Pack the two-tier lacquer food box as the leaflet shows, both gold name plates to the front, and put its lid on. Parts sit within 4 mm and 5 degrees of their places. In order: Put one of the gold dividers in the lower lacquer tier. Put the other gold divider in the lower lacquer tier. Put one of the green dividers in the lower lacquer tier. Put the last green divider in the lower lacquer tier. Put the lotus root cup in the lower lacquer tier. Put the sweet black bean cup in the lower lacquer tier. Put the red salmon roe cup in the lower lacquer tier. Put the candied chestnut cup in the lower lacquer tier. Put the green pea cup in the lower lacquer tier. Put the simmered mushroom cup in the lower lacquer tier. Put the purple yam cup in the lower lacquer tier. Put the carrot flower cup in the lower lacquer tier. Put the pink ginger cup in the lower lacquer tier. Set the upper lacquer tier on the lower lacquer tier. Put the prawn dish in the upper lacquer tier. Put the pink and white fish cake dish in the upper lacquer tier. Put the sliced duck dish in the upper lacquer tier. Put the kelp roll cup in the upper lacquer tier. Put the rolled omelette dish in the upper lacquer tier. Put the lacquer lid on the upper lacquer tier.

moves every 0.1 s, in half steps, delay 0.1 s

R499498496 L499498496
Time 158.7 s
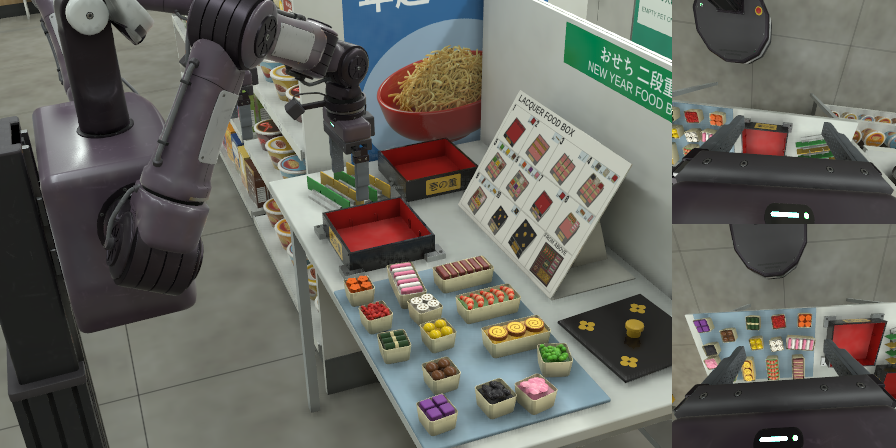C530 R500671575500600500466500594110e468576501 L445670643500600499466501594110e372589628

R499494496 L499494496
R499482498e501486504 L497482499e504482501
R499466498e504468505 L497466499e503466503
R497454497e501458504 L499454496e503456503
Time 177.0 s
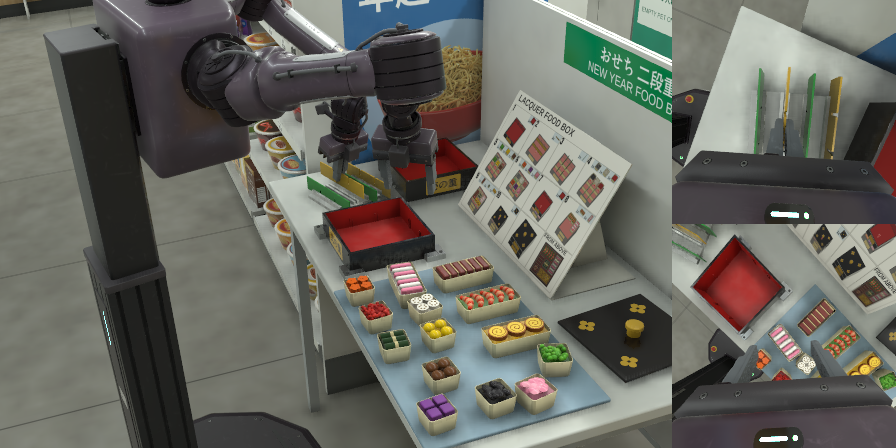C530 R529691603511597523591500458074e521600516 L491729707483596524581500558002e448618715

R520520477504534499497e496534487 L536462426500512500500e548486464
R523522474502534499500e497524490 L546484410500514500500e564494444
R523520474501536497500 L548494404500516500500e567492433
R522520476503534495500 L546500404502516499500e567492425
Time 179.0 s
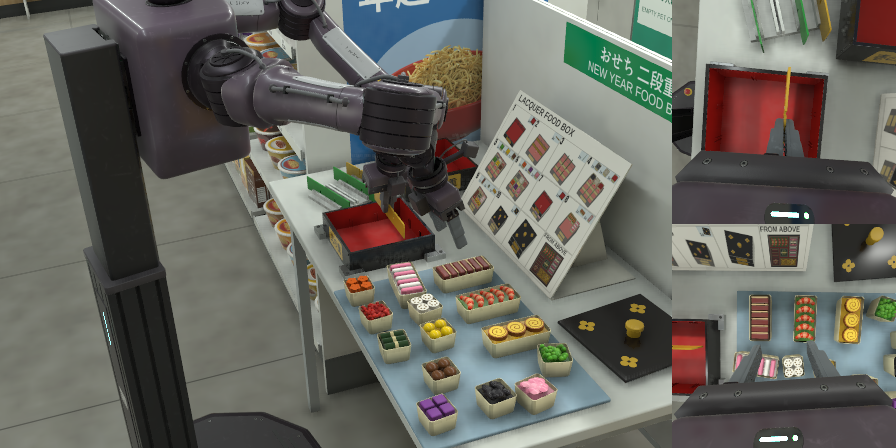C530 R546706585529595513541500409063e517612508 L518729655491594532595498531002e477621671

L499504496
L499510496
L497518499497500499500
L497522503495500497500
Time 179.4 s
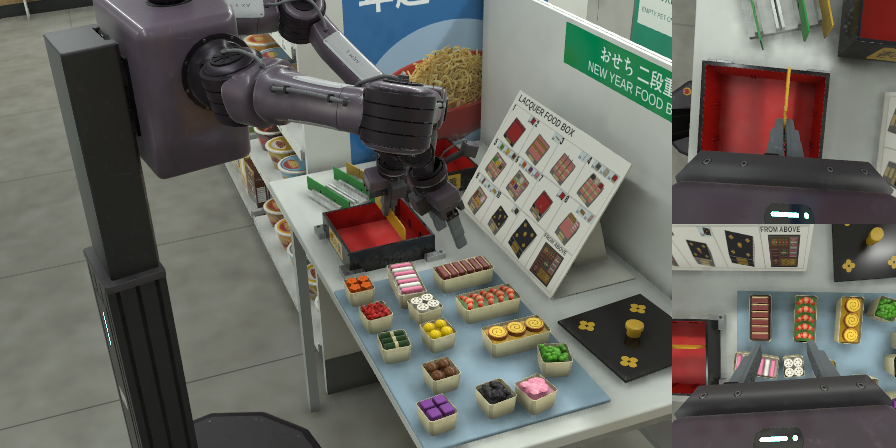C530 R546706586529595513541500409063e517612508 L518731655491594532595498531002e478623670

L495522506493500498500
L495514504
L496502501497500499500
hold
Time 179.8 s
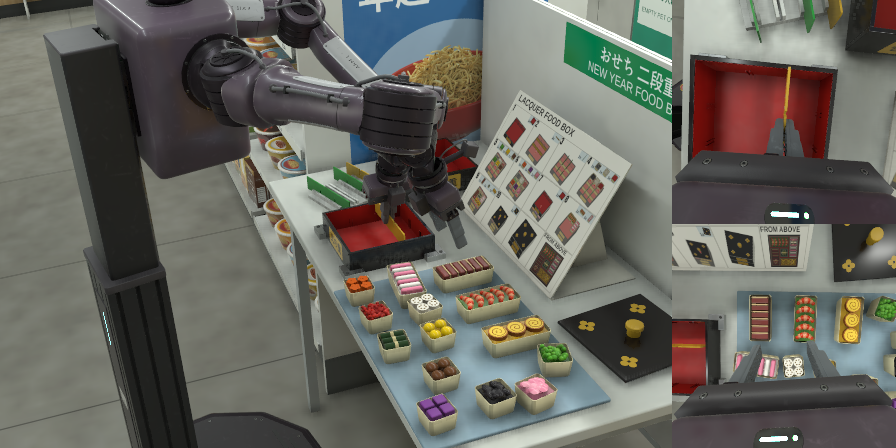C530 R546706586529595513541500409063e517612508 L518735655492595529595498531002e477625672

hold
L497504499
L499510498
hold
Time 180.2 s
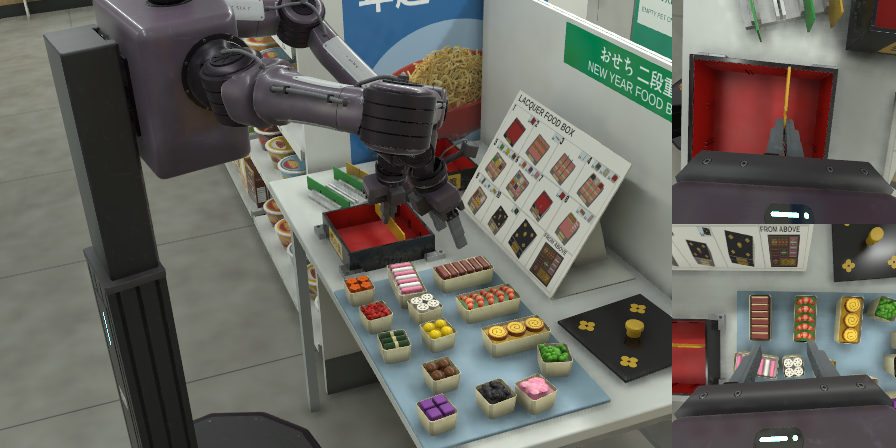C530 R546706586529595513541500409063e517612508 L518736655492596528595498531002e477626672

L498502501
L499502503
hold
L498502501
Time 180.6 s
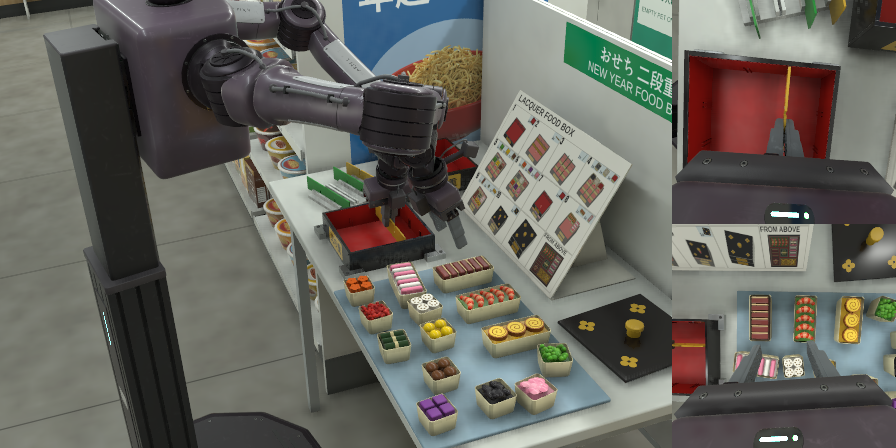C530 R546706586529595513541500409063e517612508 L519737655492596528595498531002e477626671

L496502499
L496502499
hold
hold
